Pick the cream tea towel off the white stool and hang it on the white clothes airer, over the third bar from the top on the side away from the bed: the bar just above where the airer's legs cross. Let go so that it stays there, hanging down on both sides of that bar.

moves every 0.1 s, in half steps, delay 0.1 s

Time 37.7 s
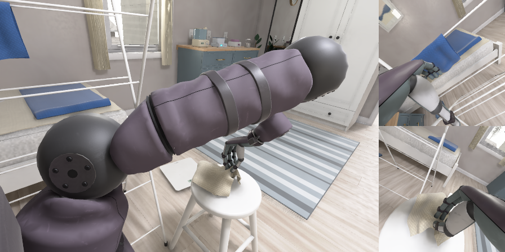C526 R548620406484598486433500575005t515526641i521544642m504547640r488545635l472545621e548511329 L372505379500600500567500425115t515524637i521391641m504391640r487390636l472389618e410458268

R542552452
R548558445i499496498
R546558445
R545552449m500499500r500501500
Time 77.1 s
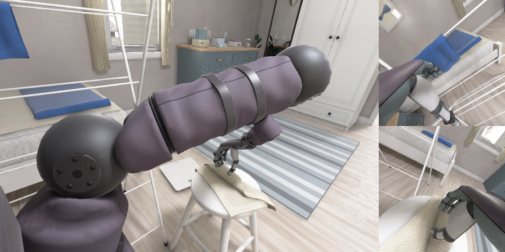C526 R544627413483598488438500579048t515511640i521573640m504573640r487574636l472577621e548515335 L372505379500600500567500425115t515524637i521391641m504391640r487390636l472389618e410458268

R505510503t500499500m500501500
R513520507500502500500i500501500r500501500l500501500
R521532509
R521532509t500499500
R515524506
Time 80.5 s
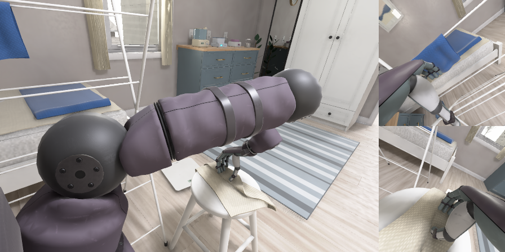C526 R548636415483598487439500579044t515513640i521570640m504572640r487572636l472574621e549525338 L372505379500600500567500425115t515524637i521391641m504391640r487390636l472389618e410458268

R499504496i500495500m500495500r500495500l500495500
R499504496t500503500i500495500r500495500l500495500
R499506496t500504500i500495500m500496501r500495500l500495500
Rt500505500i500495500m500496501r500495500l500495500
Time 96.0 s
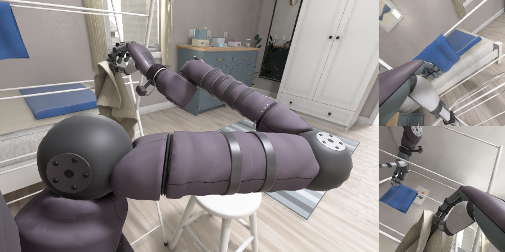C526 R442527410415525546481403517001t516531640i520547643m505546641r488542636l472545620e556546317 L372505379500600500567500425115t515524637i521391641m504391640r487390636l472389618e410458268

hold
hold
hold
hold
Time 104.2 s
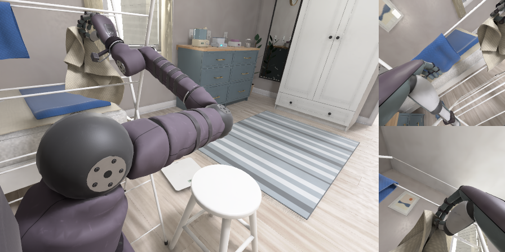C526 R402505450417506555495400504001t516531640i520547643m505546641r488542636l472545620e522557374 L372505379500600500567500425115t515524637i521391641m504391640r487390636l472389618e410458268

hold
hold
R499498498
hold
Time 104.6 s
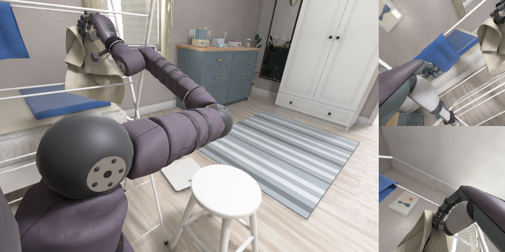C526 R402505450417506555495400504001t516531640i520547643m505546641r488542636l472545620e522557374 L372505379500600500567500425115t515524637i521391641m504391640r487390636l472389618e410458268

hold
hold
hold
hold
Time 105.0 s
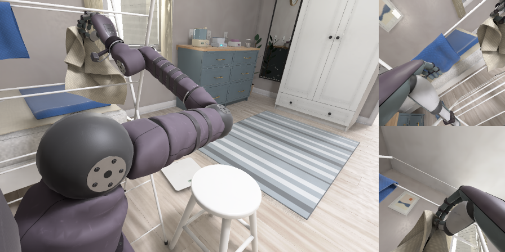C526 R402505450417506555495400504001t516531640i520547643m505546641r488542636l472545620e522557374 L372505379500600500567500425115t515524637i521391641m504391640r487390636l472389618e410458268

hold
R501498496
hold
hold
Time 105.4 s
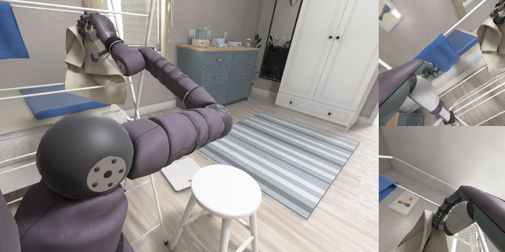C526 R402505450417506555495400504001t516531640i520547643m505546641r488542636l472545620e522557374 L372505379500600500567500425115t515524637i521391641m504391640r487390636l472389618e410458268

hold
hold
R499496498
hold
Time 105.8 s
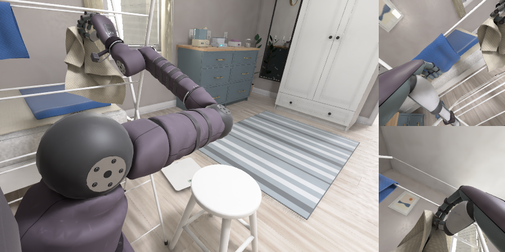C526 R402505450417506555495400504001t516531640i520547643m505546641r488542636l472545620e522557374 L372505379500600500567500425115t515524637i521391641m504391640r487390636l472389618e410458268

hold
hold
hold
hold
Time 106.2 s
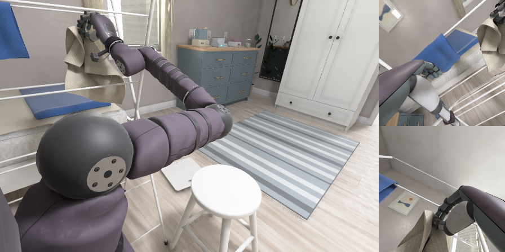C526 R402505450417506555495400504001t516531640i520547643m505546641r488542636l472545620e522557374 L372505379500600500567500425115t515524637i521391641m504391640r487390636l472389618e410458268

hold
hold
hold
hold
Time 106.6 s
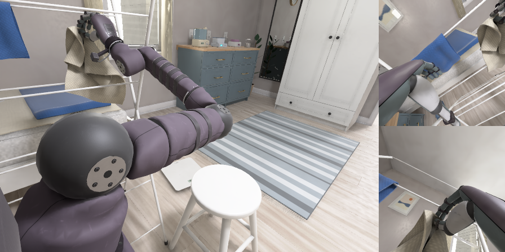C526 R402505450417506555495400504001t516531640i520547643m505546641r488542636l472545620e522557374 L372505379500600500567500425115t515524637i521391641m504391640r487390636l472389618e410458268

hold
hold
hold
hold
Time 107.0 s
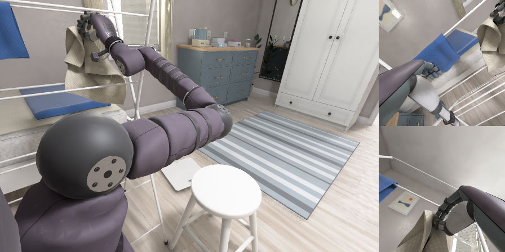C526 R402505450417506555495400504001t516531640i520547643m505546641r488542636l472545620e522557374 L372505379500600500567500425115t515524637i521391641m504391640r487390636l472389618e410458268

hold
hold
hold
hold
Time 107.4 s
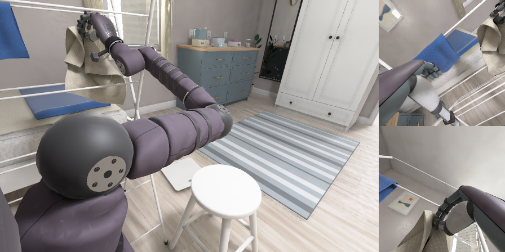C526 R402505450417506555495400504001t516531640i520547643m505546641r488542636l472545620e522557374 L372505379500600500567500425115t515524637i521391641m504391640r487390636l472389618e410458268

R501500486500496500500
R503502472498494500500
R508506457498492500500
R513510445500492500500
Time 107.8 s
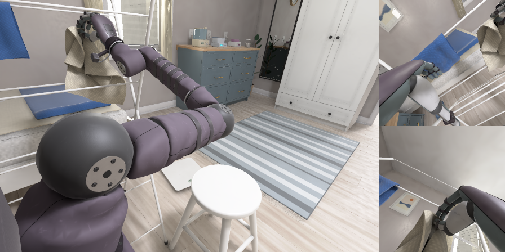C526 R403505447416507553495400505001t516531640i520547643m505546641r488542636l472545620e523556373 L372505379500600500567500425115t515524637i521391641m504391640r487390636l472389618e410458268

R525514438503494503500
R535518430505494505500e544520453
R546520427e555510441
R555518425503494503500e563492433
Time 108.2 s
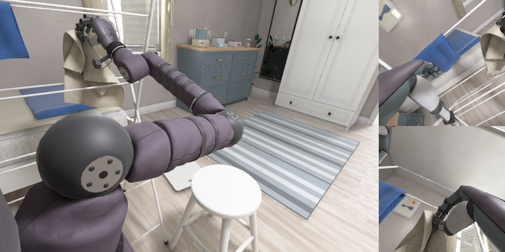C526 R407508438414505550497400503001t516531640i520547643m505546641r488542636l472545620e528559368 L372505379500600500567500425115t515524637i521391641m504391640r487390636l472389618e410458268

R561518426502494500500e569480424
R563516426500494500500e569474418
R561512426499494498500e565466415
R560510428497496495500e563466408
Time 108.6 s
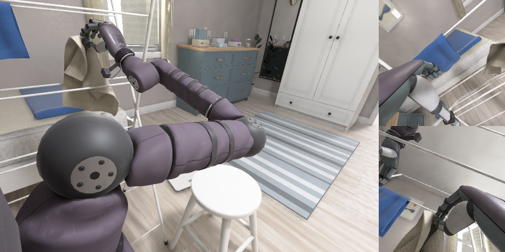C526 R417511426412504548497400503001t516531640i520547643m505546641r488542636l472545620e539558356 L372505379500600500567500425115t515524637i521391641m504391640r487390636l472389618e410458268

R558508429495498495500e559460405
R557506431494500492500
R552504438494502492500
R543502447496502493500
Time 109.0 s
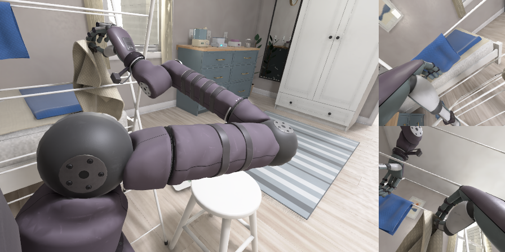C526 R426513414412508547494400506001t516531640i520547643m505546641r488542636l472545620e549553341 L372505379500600500567500425115t515524637i521391641m504391640r487390636l472389618e410458268

R527502463497500495500
hold
R504500491
R501498496
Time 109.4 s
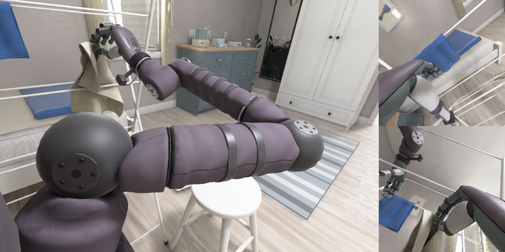C526 R431514409413511548491401508001t516531640i520547643m505546641r488542636l472545620e553547330 L372505379500600500567500425115t515524637i521391641m504391640r487390636l472389618e410458268

hold
hold
hold
hold
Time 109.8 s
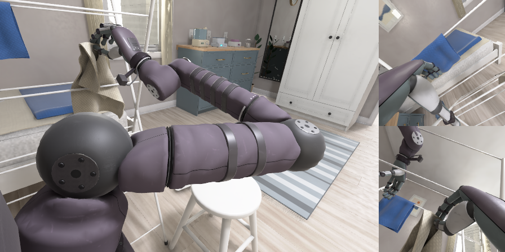C526 R431514409413511547491401508001t516531640i520547643m505546641r488542636l472545620e553546330 L372505379500600500567500425115t515524637i521391641m504391640r487390636l472389618e410458268

hold
hold
hold
hold
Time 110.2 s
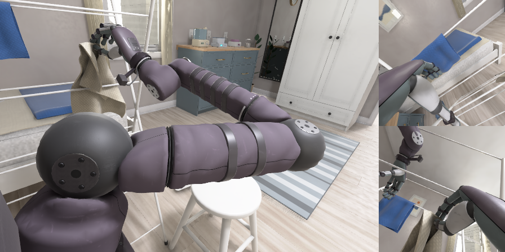C526 R431514409413511547491401507001t516531640i520547643m505546641r488542636l472545620e553546330 L372505379500600500567500425115t515524637i521391641m504391640r487390636l472389618e410458268

hold
hold
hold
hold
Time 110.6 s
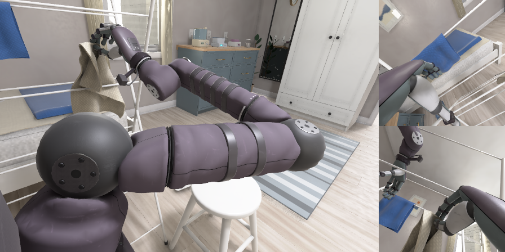C526 R431514409413511547491401507001t516531640i520547643m505546641r488542636l472545620e553546330 L372505379500600500567500425115t515524637i521391641m504391640r487390636l472389618e410458268

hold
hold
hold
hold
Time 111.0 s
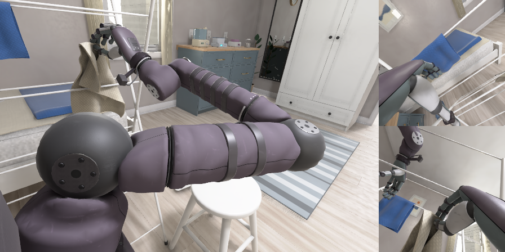C526 R431514409413511547491401507001t516531640i520547643m505546641r488542636l472545620e553546330 L372505379500600500567500425115t515524637i521391641m504391640r487390636l472389618e410458268

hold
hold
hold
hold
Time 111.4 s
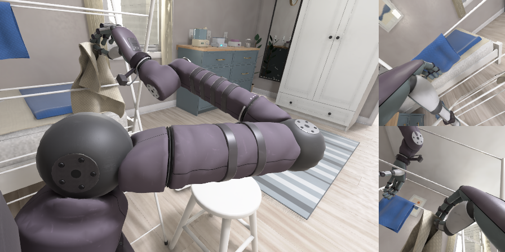C526 R431514409413511547491401507001t516531640i520547643m505546641r488542636l472545620e553546330 L372505379500600500567500425115t515524637i521391641m504391640r487390636l472389618e410458268

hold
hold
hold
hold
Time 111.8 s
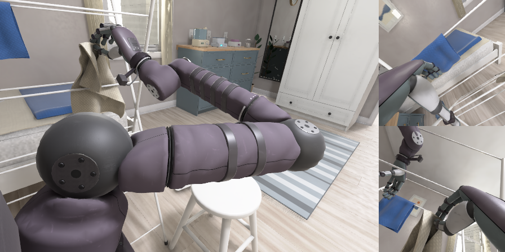C526 R431514409413511547491401507001t516531640i520547643m505546641r488542636l472545620e553546330 L372505379500600500567500425115t515524637i521391641m504391640r487390636l472389618e410458268

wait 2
R500514498495502495500
R502532500490504489500
R502554500484506482500
R502568500480508479500
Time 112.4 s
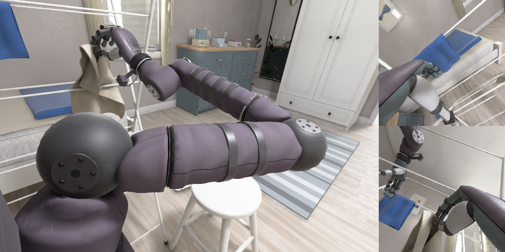C526 R431516409413514548489401510001t516531640i520547643m505546641r488542636l472545620e554545329 L372505379500600500567500425115t515524637i521391641m504391640r487390636l472389618e410458268

R500574502481508477500
R497574503482506479500
R494570507484504482500e501478496
R490566508487504487500e498488508
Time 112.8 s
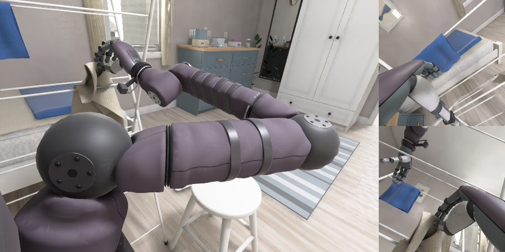C526 R432529410418529549478405521001t515530640i520547643m505546641r488542636l472545620e555541325 L372505379500600500567500425115t515524637i521391641m504391640r487390636l472389618e410458268

R489566510489502487500e499502512
R488564509490502489500e496514516
R489558510492502490500e496512516
R490548508492502492500e497512514
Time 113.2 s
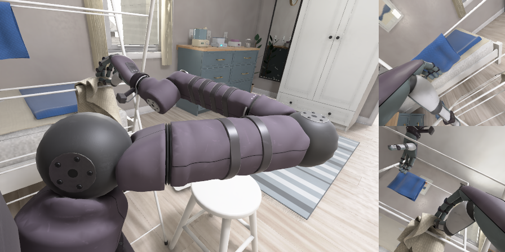C526 R430540411421538548472408527001t515530640i520547643m505546641r488542636l472545620e554541326 L372505379500600500567500425115t515524637i521391641m504391640r487390636l472389618e410458268

R495532505e498506508
Re499504504
hold
R499500498
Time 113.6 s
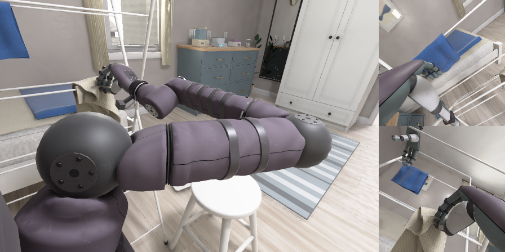C526 R430547413423543547469410531001t515530640i520547643m505546641r488542636l472545620e554543328 L372505379500600500567500425115t515524637i521391641m504391640r487390636l472389618e410458268

hold
hold
hold
hold
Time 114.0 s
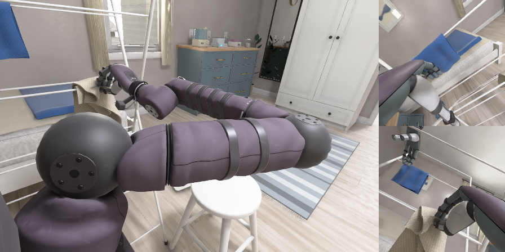C526 R430547413423543547469410531001t515530640i520547643m505546641r488542636l472545620e554543328 L372505379500600500567500425115t515524637i521391641m504391640r487390636l472389618e410458268

hold
hold
hold
hold
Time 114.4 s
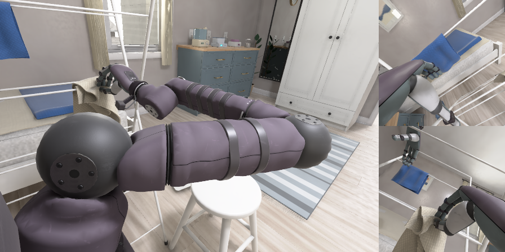C526 R429547412423543547469410531001t515530640i520547643m505546641r488542636l472545620e554543328 L372505379500600500567500425115t515524637i521391641m504391640r487390636l472389618e410458268

hold
hold
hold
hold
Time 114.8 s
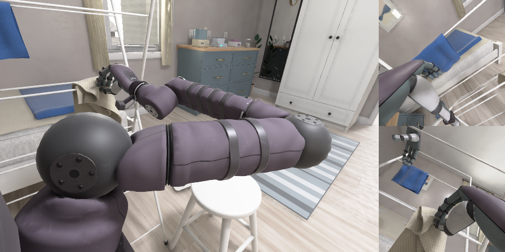C526 R429547412423543547469410531001t515530640i520547643m505546641r488542636l472545620e554543328 L372505379500600500567500425115t515524637i521391641m504391640r487390636l472389618e410458268

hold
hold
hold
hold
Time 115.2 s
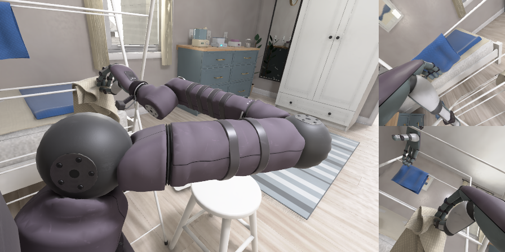C526 R429547412423543547469410531001t515530640i520547643m505546641r488542636l472545620e554543328 L372505379500600500567500425115t515524637i521391641m504391640r487390636l472389618e410458268

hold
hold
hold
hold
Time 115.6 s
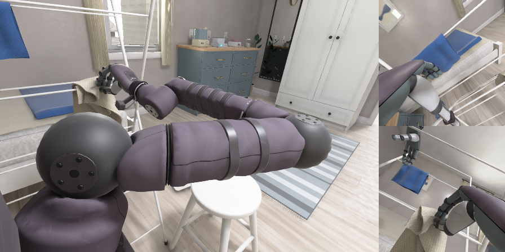C526 R429547412423543547469410531001t515530640i520547643m505546641r488542636l472545620e554543328 L372505379500600500567500425115t515524637i521391641m504391640r487390636l472389618e410458268

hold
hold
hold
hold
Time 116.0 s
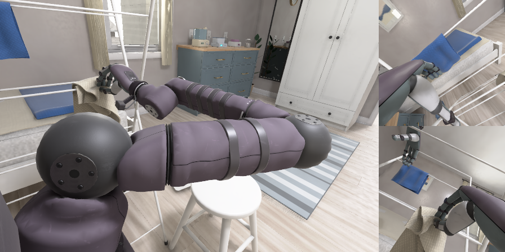C526 R429547412423543547469410531001t515530640i520547643m505546641r488542636l472545620e554543328 L372505379500600500567500425115t515524637i521391641m504391640r487390636l472389618e410458268

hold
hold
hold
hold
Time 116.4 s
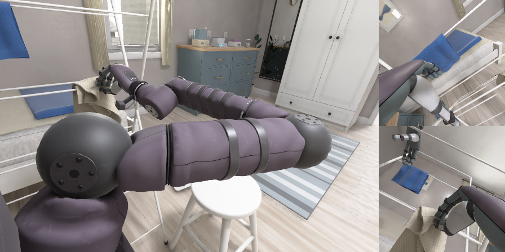C526 R429547412423543547469410531001t515530640i520547643m505546641r488542636l472545620e554543328 L372505379500600500567500425115t515524637i521391641m504391640r487390636l472389618e410458268

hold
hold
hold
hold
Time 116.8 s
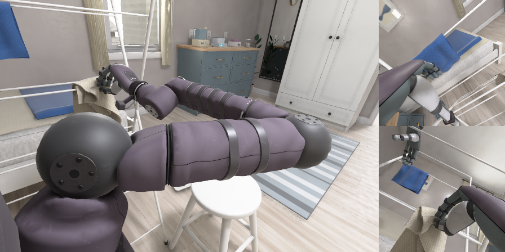C526 R429547412423543547469410531001t515530640i520547643m505546641r488542636l472545620e554543328 L372505379500600500567500425115t515524637i521391641m504391640r487390636l472389618e410458268

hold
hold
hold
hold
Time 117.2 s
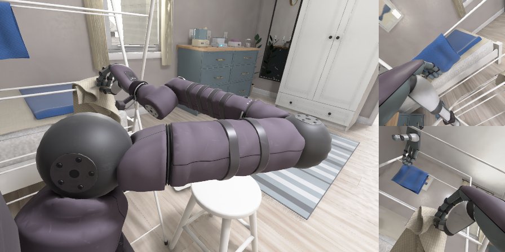C526 R429547412423543547469410531001t515530640i520547643m505546641r488542636l472545620e554543328 L372505379500600500567500425115t515524637i521391641m504391640r487390636l472389618e410458268

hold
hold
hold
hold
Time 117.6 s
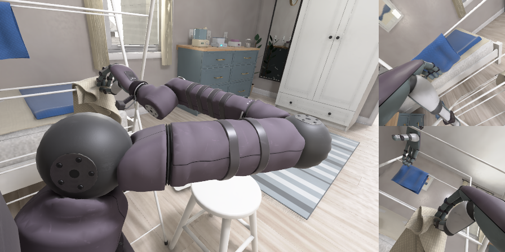C526 R429547412423543547469410531001t515530640i520547643m505546641r488542636l472545620e554543328 L372505379500600500567500425115t515524637i521391641m504391640r487390636l472389618e410458268

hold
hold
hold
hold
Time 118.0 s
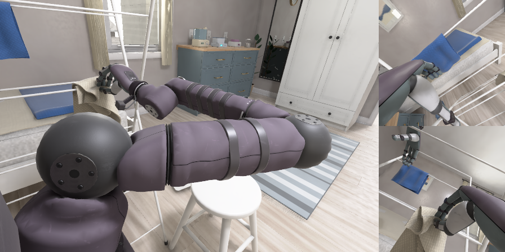C526 R429547412423543547469410531001t515530640i520547643m505546641r488542636l472545620e554543328 L372505379500600500567500425115t515524637i521391641m504391640r487390636l472389618e410458268

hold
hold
R503478495503500503500
R507456489505500503500
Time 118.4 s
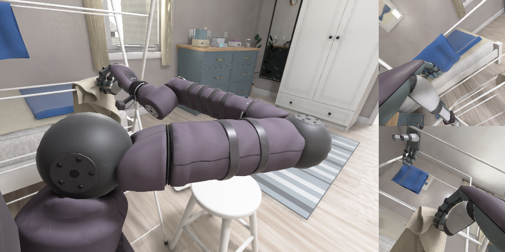C526 R429547412423543547469410531001t515530640i520547643m505546641r488542636l472545620e554543328 L372505379500600500567500425115t515524637i521391641m504391640r487390636l472389618e410458268

R512430484509500506500
R515418481510500509500
R518414477512500511500e507474471 Le502500500
R520414476512500511500
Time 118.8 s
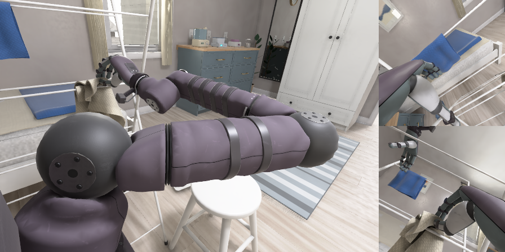C526 R431538411422539549472408528001t515530640i520547643m505546641r488542636l472545620e555541325 L372505379500600500567500425115t515524637i521391641m504391640r487390636l472389618e410458268

R523422471512500511500
R526430467511500513500
R529438464511500513500
R531442462511500513500
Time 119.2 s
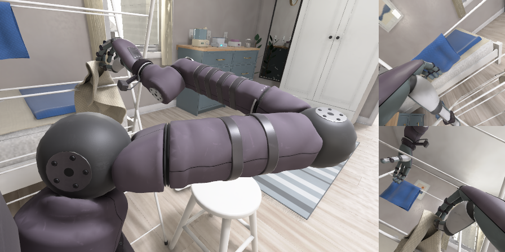C526 R435525407420531551477405522001t515530640i520547643m505546641r488542636l472545620e556537319 L372505379500600500567500425115t515524637i521391641m504391640r487390636l472389618e410458268

R529448466512500511500
R524454469510500511500
R515470479
hold
